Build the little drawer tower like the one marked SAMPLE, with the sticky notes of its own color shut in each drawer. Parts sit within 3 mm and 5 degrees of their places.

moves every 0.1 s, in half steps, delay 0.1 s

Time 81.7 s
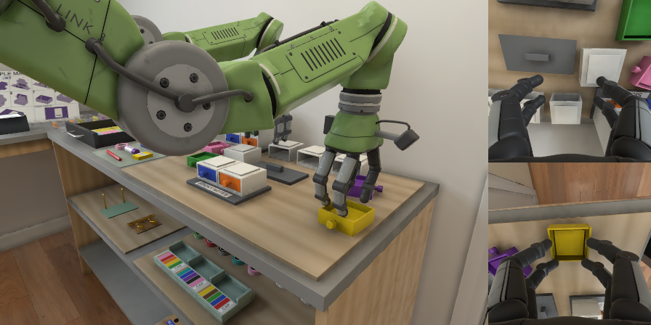C519 R544557365496600504425500434052t518466647i518534647m482527645r482473645e483508320 L516547445500600500427500569082t518549647i518451647m482452647r482549647e448491407

Rm500507501
Rm500505501r500495501
hold
hold
R498486501r500499500 L496488499
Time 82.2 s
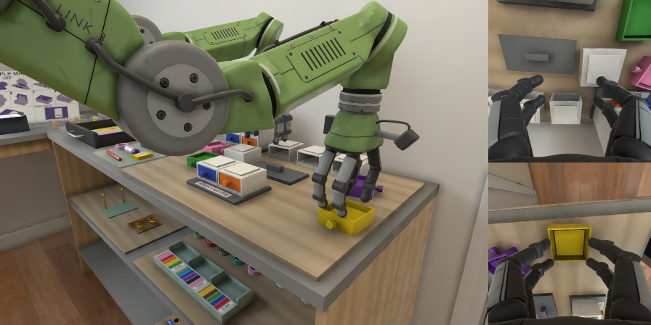C519 R544557365496600504425500434057t518463647i518536647m482536646r482465646e483508320 L516547445500600500427500569082t518549647i518451647m482452647r482549647e448491407

R500476508499498498500t500498500i500503500m500503500r500496500 L498476499
R508474528t500492500i500508500m500509500r500491500 L501462502501500498500
R519476548498498499500t500487500i500514500m500514500r500486500 L505454504500500494500
R527476569498496499500t500488500m500512500r500488500 L514462510501500490500
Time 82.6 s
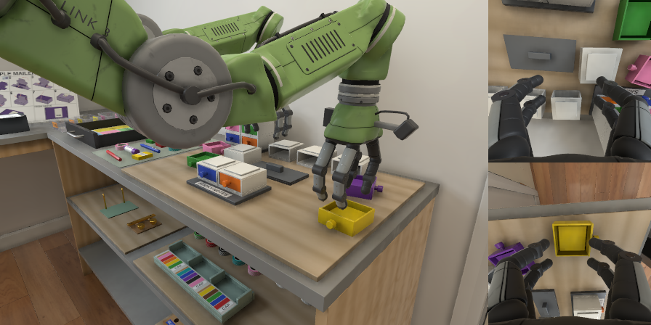C519 R545553368497600504426500433062t518461647i518539647m482539646r482461647e485506322 L516543445501600500427500569082t518549647i518451647m482452647r482549647e449490407

R531478585499494498500m500508500 L519478514502500488500
R533480591499494498500 L515488511502500488500
R534482590499494496500 L508494507500500492500
R530486580499496496500 L501498502501500496500
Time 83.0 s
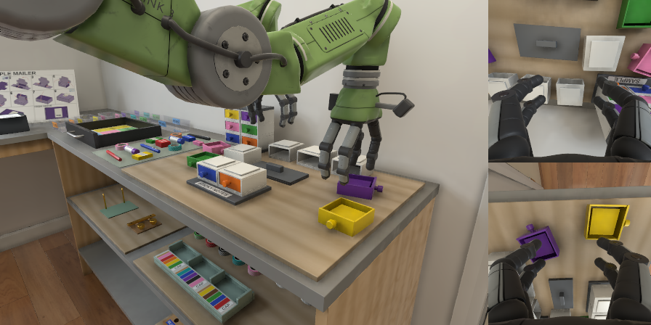C519 R553548387497600501428499430085t518449647i518550647m482551647r482450647e498497339 L521537447510600501428506569082t518549647i518451647m482452647r482549647e448489409

R524490566499496496500
R516492544
R507496525501498498500
R501498511
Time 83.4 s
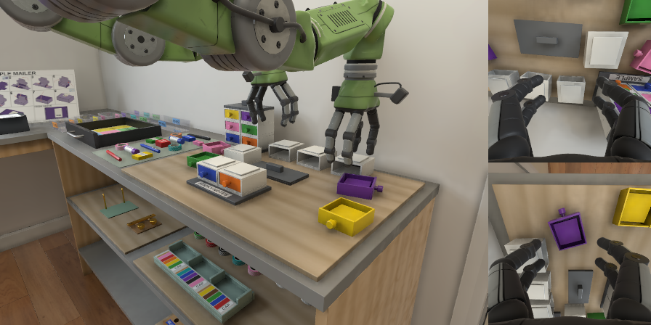C519 R558547400499600500430499428085t518449647i518550647m482551647r482449647e503491346 L521537448511599502428506569082t518549647i518451647m482452647r482549647e448489408

hold
R498498499
hold
hold
B507500500
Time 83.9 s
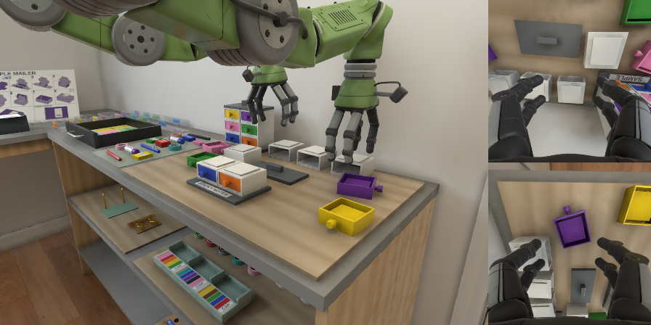C519 R559547401499600500431500428085t518449647i518550647m482551647r482449647e503490347 L521537448511599502428506569082t518549647i518451647m482452647r482549647e448489409

B518500500
B526500500
B527500500
B521500500
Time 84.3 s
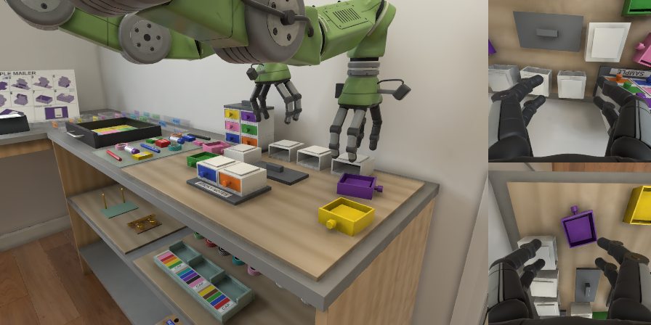C519 R564547406499600500431500428085t518449647i518551647m482551647r482449647e510489354 L527537453511599502428506569082t518549647i518451647m482452647r482549647e455489415

hold
L488488490501500498500
L485484487
hold
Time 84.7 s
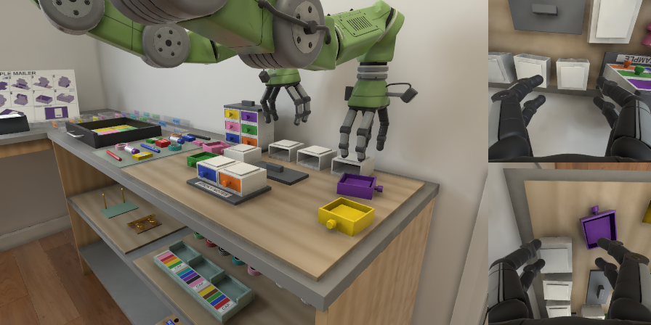C519 R568547410499600500431500428085t518449647i518551647m482551647r482449647e511490355 L530537456511599502428507569082t518549647i518451647m482452647r482549647e456490416

hold
hold
hold
hold
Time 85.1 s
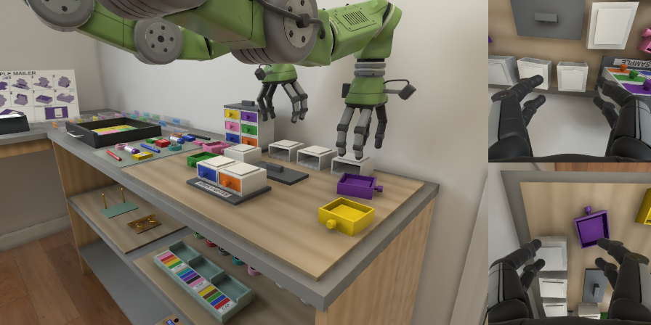C519 R567547409499600500431500428085t518449647i518551647m482551647r482449647e512490355 L529537456511599502428507569082t518549647i518451647m482452647r482549647e457489417

hold
hold
R497498510 L495508496
R500504527 L498524501
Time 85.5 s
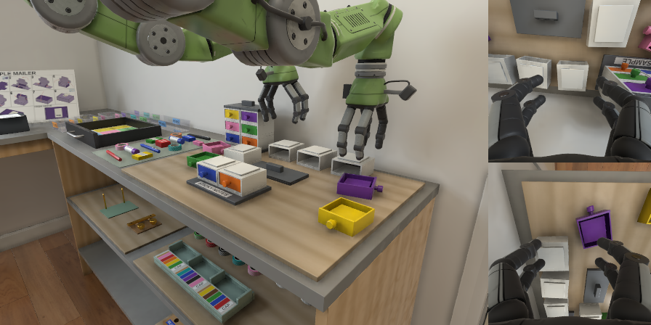C519 R567547409499600500431500428085t518449647i518551647m482551647r482449647e511490355 L529537456511599502428507569082t518549647i518451647m482452647r482549647e456489417

R501508546 L498542501
R500510554501500498500 L496550501
R499506544 L494540498
R498502527501500498500 L494522498501498498500
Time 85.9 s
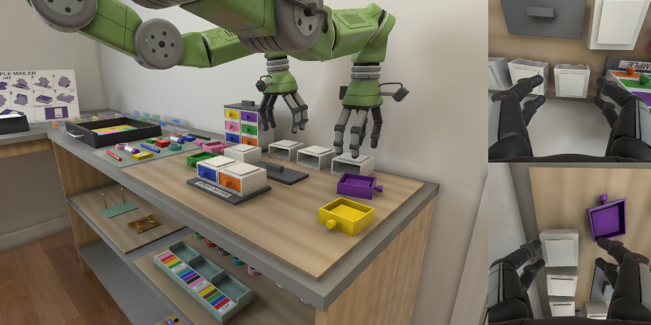C519 R568549418499600500431499428085t518449647i518551647m482551647r482449647e514484362 L529545456510599501428507569082t518549647i518451647m482452647r482549647e456491416

R497498510 L495510496
R496498501
hold
hold
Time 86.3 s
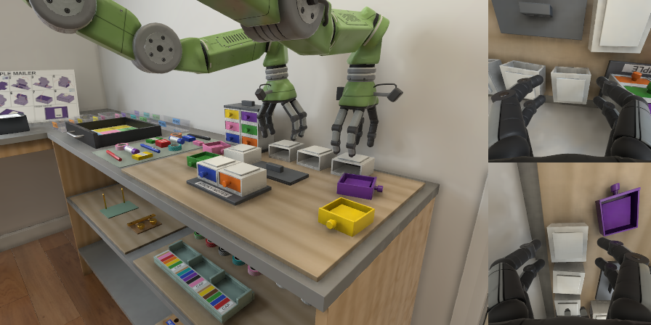C519 R568549422500600500431500428085t518449647i518551647m482551647r482449647e515481365 L529549456511599502427507568082t518549647i518451647m482452647r482549647e455493416

hold
L499508502500502500500
L500520500
L500532500
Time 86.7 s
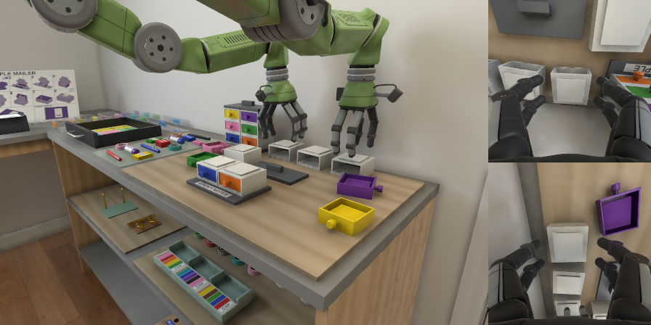C519 R568549422500600500431500428085t518449647i518551647m482551647r482449647e515482365 L529551456511599502428507569082t518549647i518451647m482452647r482549647e455493416

L498540499500500500500t500497500i500502500m500502500r500498500
L498534499t500494500i500505500m500505500r500495500
L498520499t500495500
L496508499i500505500m500505500r500495500
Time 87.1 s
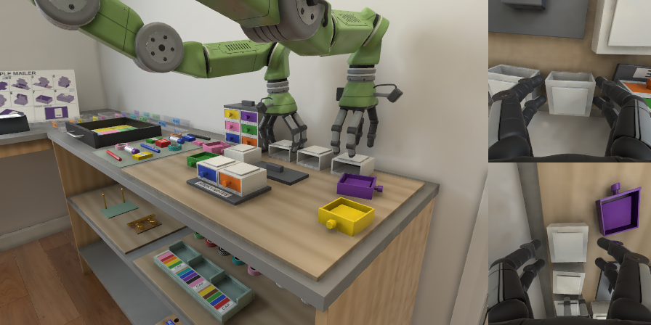C519 R568549422500600500431500428085t518449647i518551647m482551647r482449647e515482365 L530558456511599501428507569075t518545647i518454647m482454647r482546647e456493416

Lt500501500i500502500m500502500r500498500
L497500497t500497500i500508500m500508500r500493500
Lt500492499i500513499m500512499r500488499
Li500512499
L498498499r500488499
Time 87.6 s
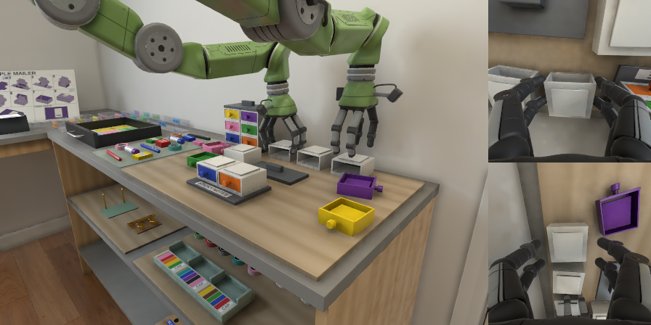C519 R568549422500600500431500428085t518449647i518551647m482551647r482449647e515482365 L529559456511599502428507569072t518544647i518456647m482457647r482545647e455493416

L496486499
L496472499
L493454496
L487440488
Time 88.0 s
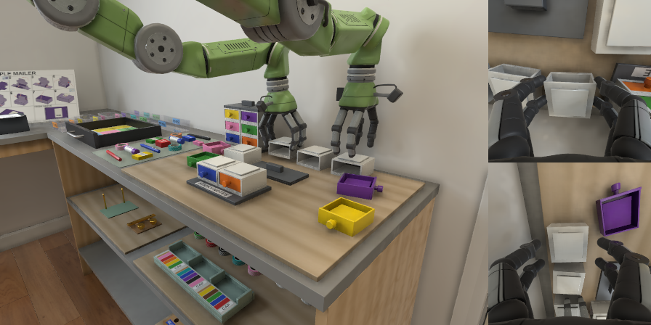C519 R568550422500600500431500428085t518449647i518551647m482551647r482449647e515482365 L529555456511599502428507569072t518544646i518456647m482457647r482544647e455493416

L471438472
L456446458500502500500
L442464443
L432478434499502502500
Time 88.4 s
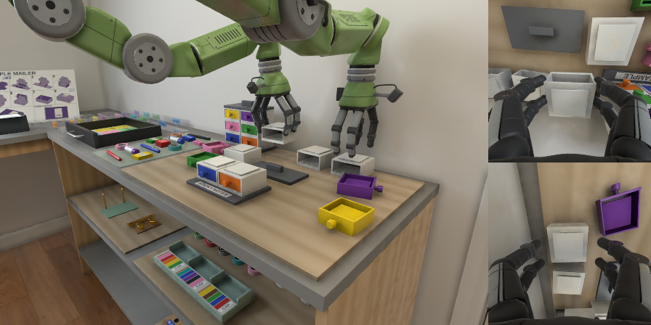C519 R568549422500600500431500428085t518449647i518551647m482551647r482449647e515482365 L523543449512599502428507569072t518544646i518456647m482457647r482544647e450498412

L430488429499504502500
L428494428
L428496428
L428496428499502502500
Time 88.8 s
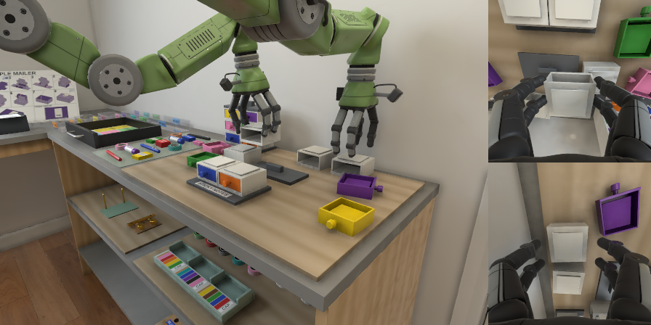C519 R568549422500600500431500428085t518449647i518551647m482551647r482449647e515481365 L507541434512599502429507571072t518544646i518456647m482457647r482544647e437507403

L428498428499504502500
L430500429
L437502439
L447506448498502501500
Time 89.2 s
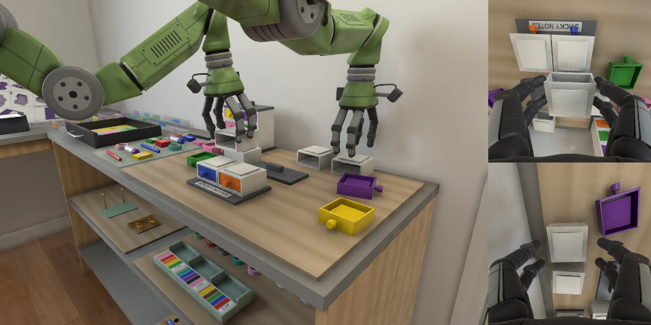C519 R568549422500600500431500428085t518449647i518551647m482551647r482449647e515481365 L492540419512599502431507572072t518544646i518456647m482457647r482544647e422512393

R498498499 L463508464
L477506479
L488502490
hold
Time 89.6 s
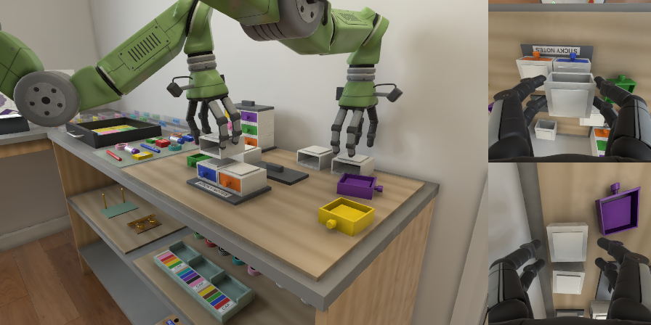C519 R568549422500600500431500428085t518449647i518551647m482551647r482449647e515481365 L485541412512599501431507572072t518544646i518456647m482457647r482544647e414514388

L499500498
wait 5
Le490464497
L501500498
hold
